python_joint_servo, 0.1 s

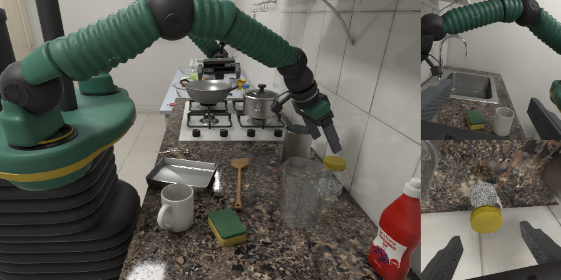R joints 3 58 28 63 142 -34 22, 754 -55 170, 52 11 -85, -20 98 0, 84. L joints 49 49 32 97 49 91 41, 463 142 317, -8 -99 -7, -99 8 -6, 110. Torso joints 768. Base. Camera 391 -767 496, 5 91 -41, 100 -5 1
right.servo_j([0.048, 1.008, 0.488, 1.101, 2.470, -0.591, 0.381])
right.gripper.move(0.084)
left.servo_j([0.855, 0.857, 0.557, 1.687, 0.852, 1.581, 0.711])
left.gripper.move(0.110)
torso.move(0.768)
base.move(0.000, 0.000, 0.000)

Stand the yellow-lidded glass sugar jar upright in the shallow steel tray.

right.servo_j([0.044, 1.019, 0.481, 1.094, 2.462, -0.578, 0.387])
